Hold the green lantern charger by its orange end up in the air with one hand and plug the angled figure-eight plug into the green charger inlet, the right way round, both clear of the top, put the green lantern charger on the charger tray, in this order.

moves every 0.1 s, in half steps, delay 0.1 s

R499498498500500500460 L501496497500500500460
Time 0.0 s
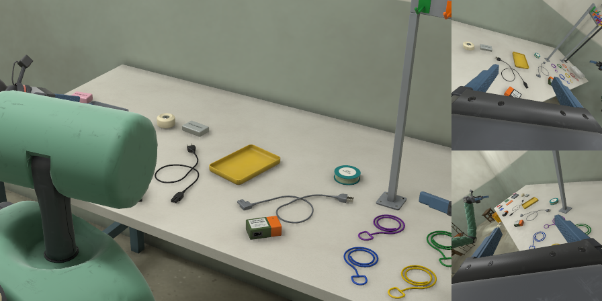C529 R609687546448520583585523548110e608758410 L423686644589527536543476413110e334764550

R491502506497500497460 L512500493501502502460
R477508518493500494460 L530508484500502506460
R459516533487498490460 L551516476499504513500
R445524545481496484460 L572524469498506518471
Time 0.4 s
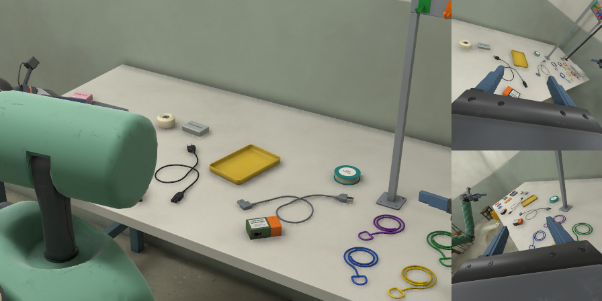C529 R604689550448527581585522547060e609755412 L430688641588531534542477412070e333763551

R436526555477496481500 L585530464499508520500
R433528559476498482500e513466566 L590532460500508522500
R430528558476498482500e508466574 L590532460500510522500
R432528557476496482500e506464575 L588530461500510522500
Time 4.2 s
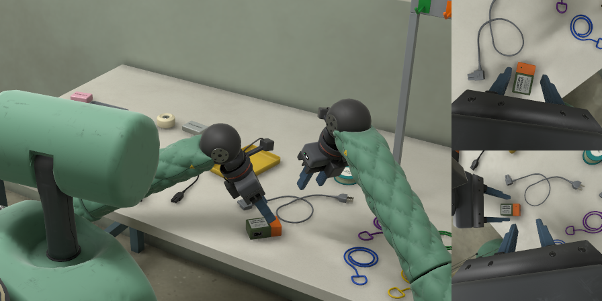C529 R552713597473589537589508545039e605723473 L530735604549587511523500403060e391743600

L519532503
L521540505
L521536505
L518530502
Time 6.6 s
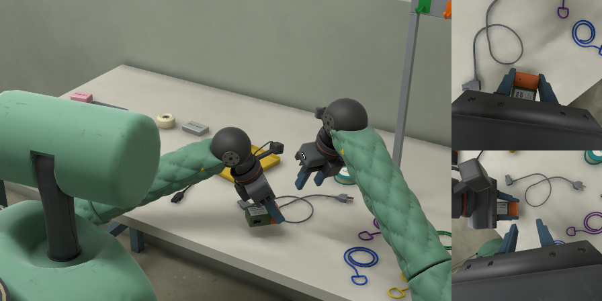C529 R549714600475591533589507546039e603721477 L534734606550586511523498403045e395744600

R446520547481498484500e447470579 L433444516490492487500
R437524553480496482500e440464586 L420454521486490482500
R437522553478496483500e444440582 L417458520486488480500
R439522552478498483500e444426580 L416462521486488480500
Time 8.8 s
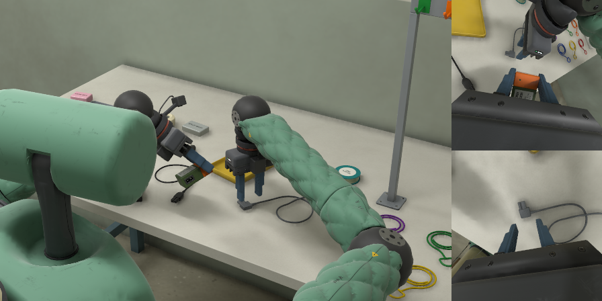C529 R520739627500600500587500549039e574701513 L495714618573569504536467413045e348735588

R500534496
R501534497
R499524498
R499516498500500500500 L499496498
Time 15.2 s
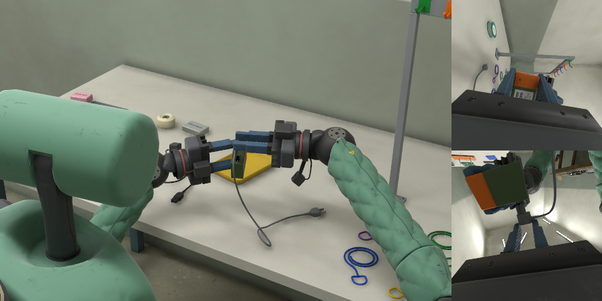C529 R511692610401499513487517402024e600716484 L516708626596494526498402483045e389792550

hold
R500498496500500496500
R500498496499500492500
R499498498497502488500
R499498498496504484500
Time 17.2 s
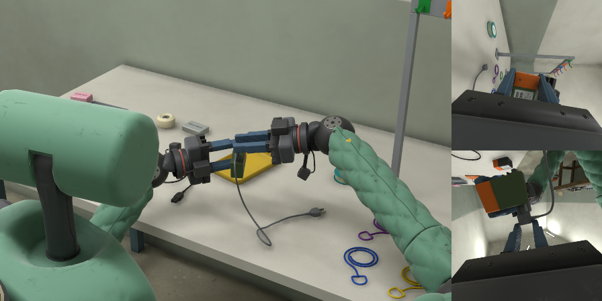C529 R511694610403517516487516402024e604705483 L515708627596494526498402483045e388791550

R501502497
R501502497
R499504498 L499496496499500498500
hold
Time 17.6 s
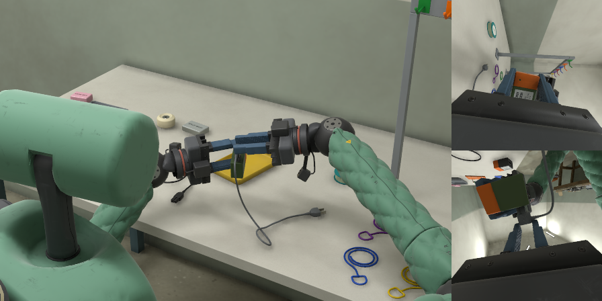C529 R511695611403517516487516402024e604705483 L515708626596494526498402483045e388791550

hold
L501494497
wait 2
R501502497499500498500 L500494496
R499506498 L500492496497500499500
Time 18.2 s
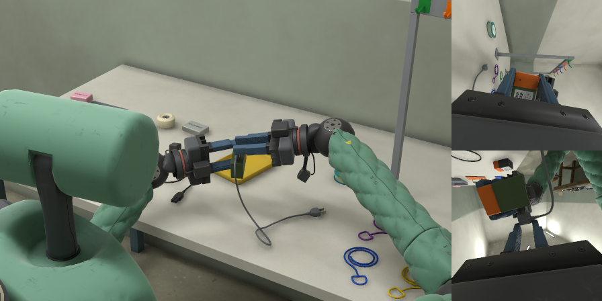C529 R511696611403517516487516402024e604705483 L515708626596493526498402483045e389792549

R499510498 L499488496
R500514500 L499486496495502498500
R500514500
R500514500499500496500 L500488496495500498500
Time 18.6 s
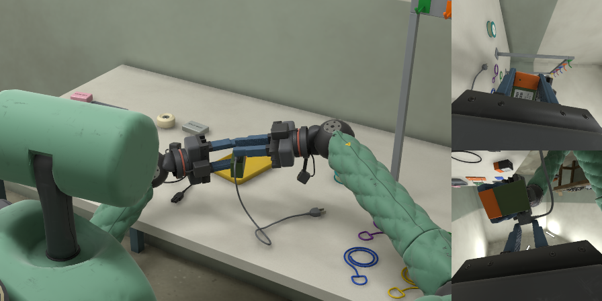C529 R511697611403516516487516402024e604706484 L515708626596493526498401483045e389792550

R502516499
R500516500500502496500 L500484494
L498484494494502496500
R500512500
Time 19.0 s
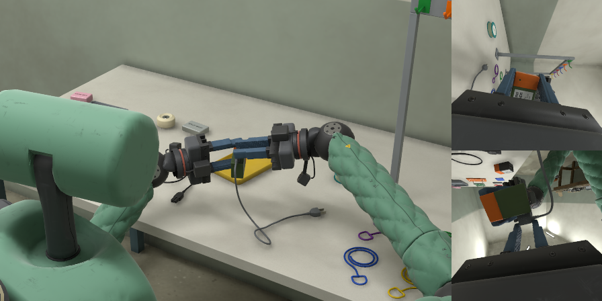C529 R511698611403517516487516402024e604707484 L516708627596494527498401483045e389792550

hold
hold
R500506500 L500488494497502497500
R499502498 L500492494499500498500
R499498498499500498500 L500498494500500500500
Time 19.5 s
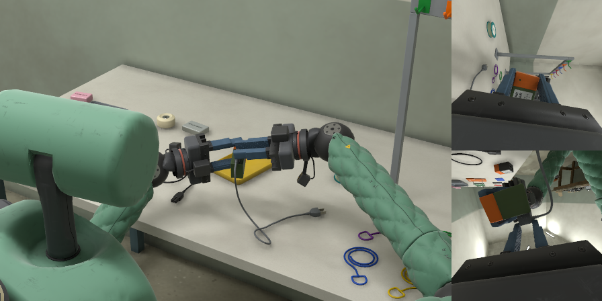C529 R511699611403517516487516402024e604707483 L515708627596493526497401483046e389792550

R499492498500500500500 L500502496503500501500
hold
R501492497501500502500
R501492497
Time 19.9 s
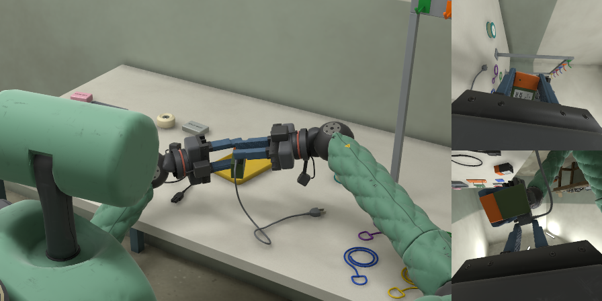C529 R511699611403518515487515402024e604706484 L515708627596493527497402483045e389792549

hold
hold
R499494498 L500500496
R499496498502502499514 L500498496500500500500
hold
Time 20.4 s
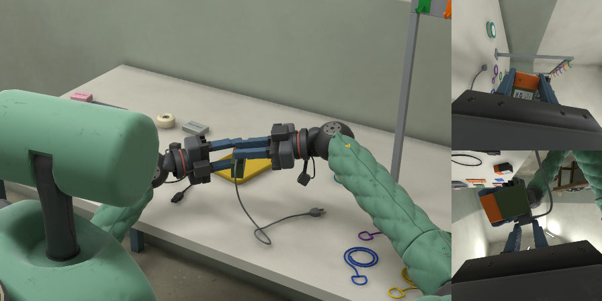C529 R511698611403517515487515402024e604706484 L515708627596493527497402483045e389792549

hold
hold
R503496497
R520488492
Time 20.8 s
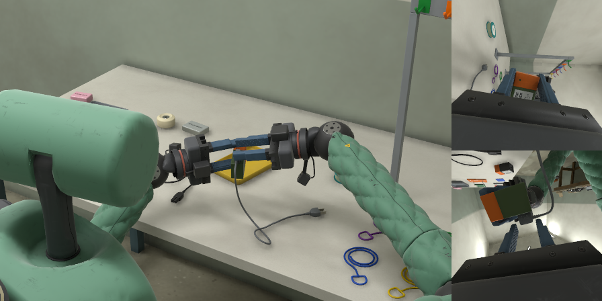C529 R511698611403517516487515402038e604706484 L515708626596493527497402483045e389792549

R542480488 L499496498501502502500
R557474482500504494500 L502498506502502506500
R558474477500508485500 L506504515505504513500
R552478473499514477500 L508508525509506522500
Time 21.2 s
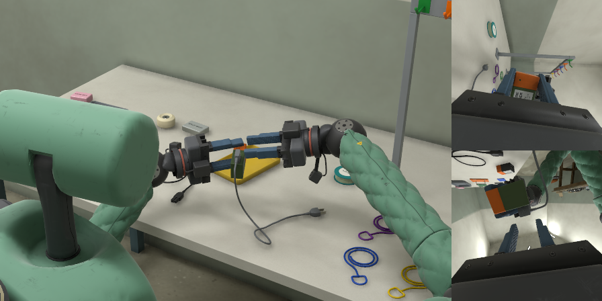C529 R519695609403519517486515402038e608703480 L516708627596494526499402482045e388791551

R541486469499516470500e540438459 L509512533511508528500
R537488468499518466500 L510514541513510532500
R536490471499520466500 L509514544515512533500
R536488471498520467500 L508514542515510533500
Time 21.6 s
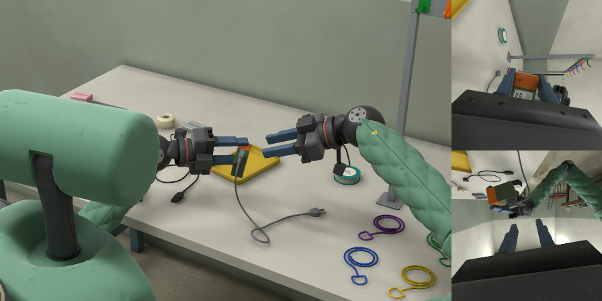C529 R529692603414541529477519405038e619684467 L518712636597514519519406472045e381777568

R538488470498520467500 L509516544514510535500
R537488468498518467500 L509514544514510535500
R536490471498518467500 L507514545516510535500
R534488472498518468500 L505514545515510533500
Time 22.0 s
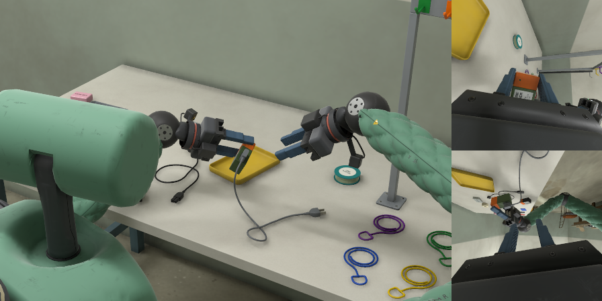C529 R536691597429559539469523408038e623668459 L520716645593534515537416461045e380766580

R529490476499514475500 L504512543513510533500
R522490480499510481500 L507512545514510535500
R515494488499506487500 L507514545515510533500
R508496493 L505514545515510533500
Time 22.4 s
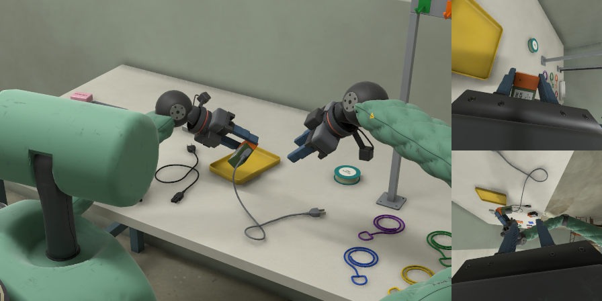C529 R542689593446571545464529411038e624652452 L522720655583555513553432449045e382752592

L505512545514510535500
R499496496 L505510545514510535500
L506510547516510535500
L504510543515510533500
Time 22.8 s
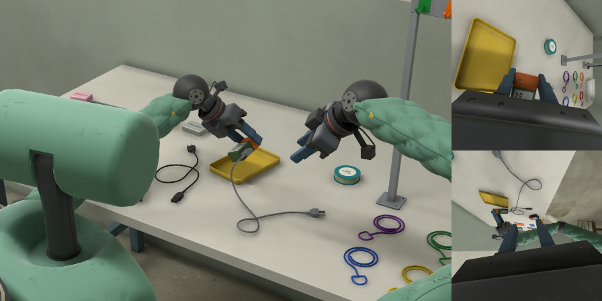C529 R544689592449573545464530412038e624650452 L523724666567572514563454437045e389740601

L502510544515510533500
L503510546515510533500
L506510547515510533500
L505514545515510533500
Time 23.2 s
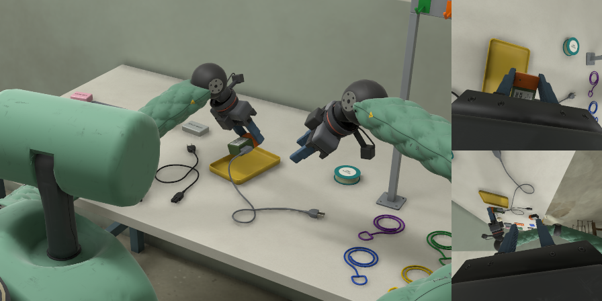C529 R543689592449573545464530412038e624649452 L524727677549585518566477428045e397730607

L503522540514508529500
L500534528510504520500e541496505
L501544513506502510500e526514496
L500546504502502506500e517518493
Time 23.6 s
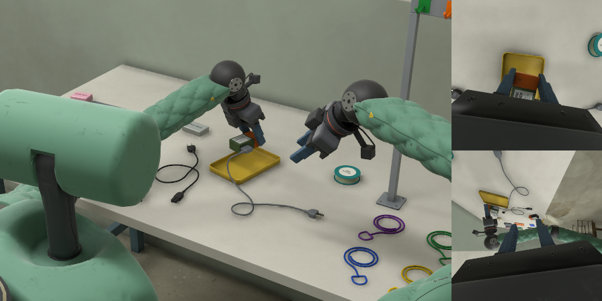C529 R543689592449573545464530412038e624649452 L525733686532592524564498423045e405725611

L500536500e512518493
L499520496
L500504496
hold
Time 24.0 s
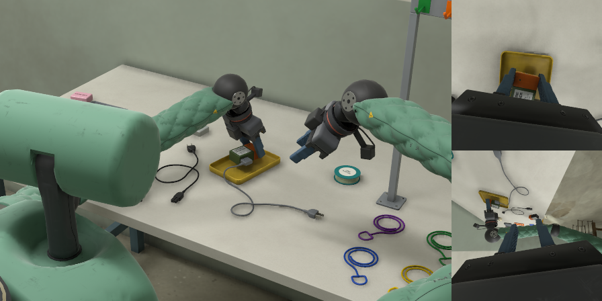C529 R543689592449573545464530412038e624649452 L525742687530592525563500423045e405728609

hold
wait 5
L497502497
L497512497503500501500
L499516496
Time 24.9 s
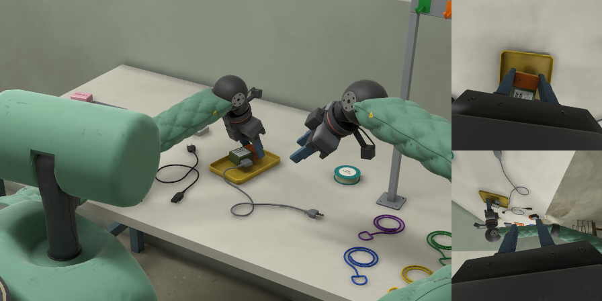C529 R543689592449573545464530412038e624649452 L525743686530592525563500423045e405728609

L500514496
L499506496500498500500
L499500498
hold
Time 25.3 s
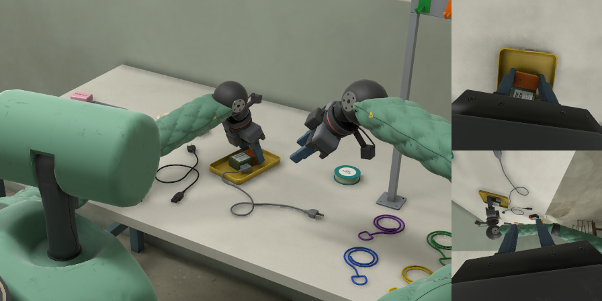C529 R543689592449573545464530412038e624649452 L525746686530592525564501423045e404729609

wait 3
L499496496500500500512
hold
L499496498
hold
L501496497
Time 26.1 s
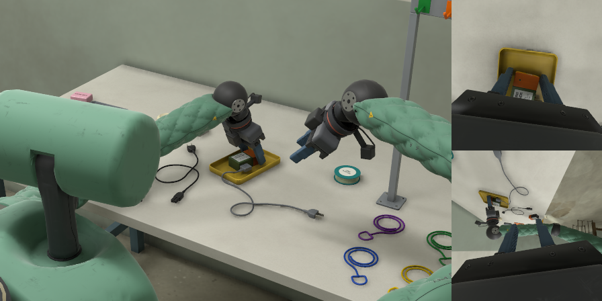C529 R543689592449573545464530412038e624650452 L525746686530592525564501423057e404729609

hold
L498486494
L493468492
L489452489
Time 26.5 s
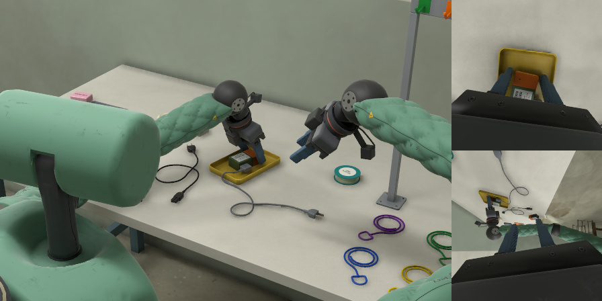C529 R543689592449573545464530412038e624650452 L524745686529592525564501423057e404729609

L488440485
L485434478503500501500
L482428471504498500500
L481432462506498500500
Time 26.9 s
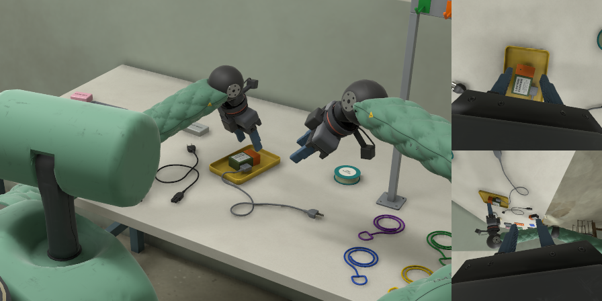C529 R543689592449573545464530412038e624650452 L521730681529592527565502424057e400724611

L482434460509498501500
L482442464509498501500
L488456470506498500500e500498500
L493474481e508504499
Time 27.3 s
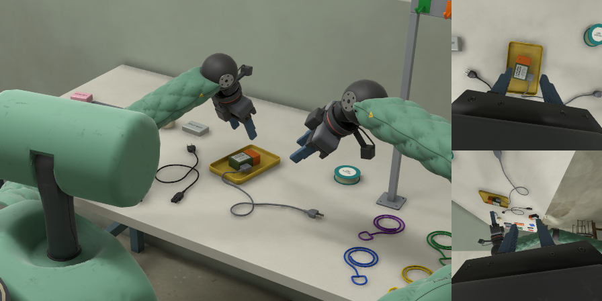C529 R543689592449573545464530412038e624650452 L517720675529590533566507425057e396721611

hold
L499496498
hold
hold
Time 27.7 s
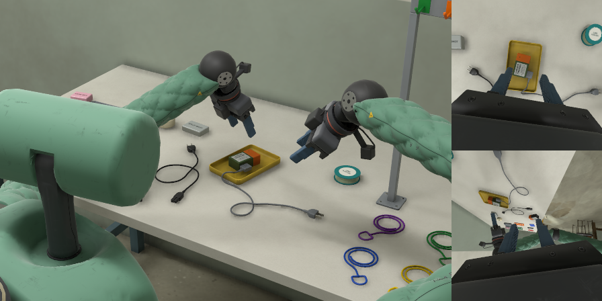C529 R543689592449573545464530412038e624649452 L517718674529590533566507425057e395721611

hold
hold
hold
hold
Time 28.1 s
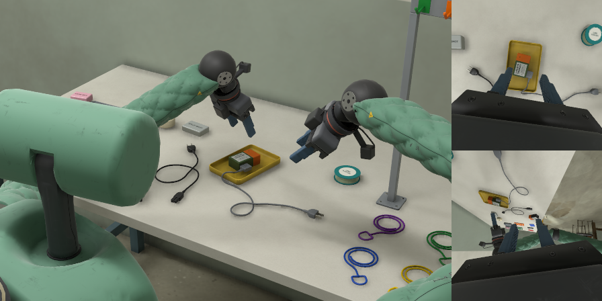C529 R543689592449573545464530412038e624649452 L517718674529590533566507425057e395721611

hold
hold
hold
hold
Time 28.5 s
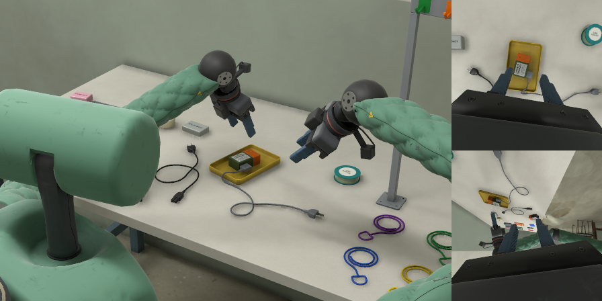C529 R543689592449573545464530412038e624649452 L517718674529590533566507425057e395721611

done
